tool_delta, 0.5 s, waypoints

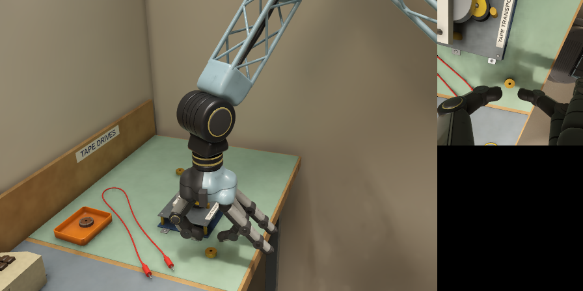R -27 563 719, 1 100 0, 99 -1 -16, 28, tips 0 -27 158, 30 125 157, 0 24 160, -30 120 161. Camera 610, -1 43 90, 100 2 0

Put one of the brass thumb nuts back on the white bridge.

R501500533500500501501t500500500i500501500m500501500r500501499
